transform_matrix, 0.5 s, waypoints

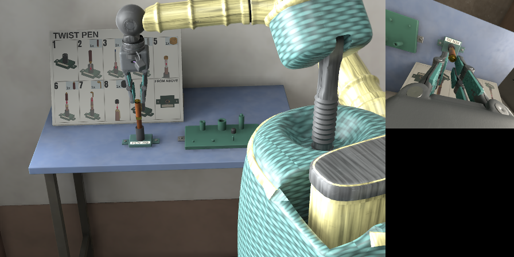R 776 149 158, -1 0 -100, 38 92 0, 18. Camera -835 634 1049, 79 -32 -52, -39 -92 -3
matrix: -0.924 0.382 -0.006 0.776 0.382 0.924 0.004 0.149 0.007 0.001 -1.000 0.158; gripper: 0.018

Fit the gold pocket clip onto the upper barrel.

matrix: -0.924 0.382 -0.003 0.777 0.382 0.924 0.004 0.149 0.005 0.002 -1.000 0.154; gripper: 0.012
